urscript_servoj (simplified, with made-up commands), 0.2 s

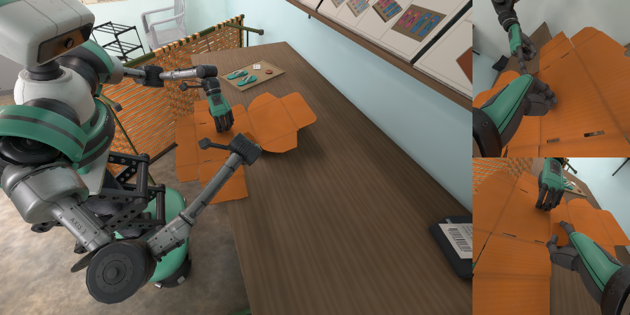R joints 64 53 -48 101 93 -72 -29, 518 -152 827, -11 7 -99, 39 92 2, 0, tips 39 83 86, 32 147 91, 6 40 64, -10 38 58, -22 38 54. L joints 57 40 -44 106 83 -72 -36, 492 51 814, 4 -10 -99, -13 99 -10, 0, tips 14 -56 118, 21 -49 122, 5 -43 119, -13 -55 121, -27 -57 109. Torso joints 157. Base. Camera 428 -593 1369, 12 65 -75, 97 -24 -4
right: servoj([1.1214, 0.9164, -0.8358, 1.7559, 1.6296, -1.2566, -0.5010])
right: rq_move(255)
right: set_thumb([0.039, 0.083, 0.086])
right: set_index([0.032, 0.147, 0.091])
right: set_middle([0.006, 0.040, 0.064])
right: set_ring([-0.010, 0.038, 0.058])
right: set_little([-0.022, 0.038, 0.054])
left: servoj([0.9967, 0.6939, -0.7761, 1.8580, 1.4403, -1.2592, -0.6219])
left: rq_move(255)
left: set_thumb([0.014, -0.056, 0.118])
left: set_index([0.021, -0.049, 0.122])
left: set_middle([0.005, -0.043, 0.119])
left: set_ring([-0.013, -0.055, 0.121])
left: set_little([-0.027, -0.057, 0.109])
set_torso([0.157])
set_base([0.000, 0.000, 0.0000])

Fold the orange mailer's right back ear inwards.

right: servoj([1.0698, 0.9517, -0.7898, 1.7157, 1.7807, -1.2565, -0.5749])
right: set_index([0.035, 0.147, 0.091])
left: servoj([0.9829, 0.6917, -0.7899, 1.8325, 1.4183, -1.2460, -0.6462])
left: rq_move(252)
left: set_thumb([0.015, -0.040, 0.124])
left: set_index([0.021, -0.057, 0.127])
left: set_middle([0.004, -0.054, 0.125])
left: set_ring([-0.013, -0.054, 0.121])
set_torso([0.156])
set_base([0.000, 0.000, 0.0005])
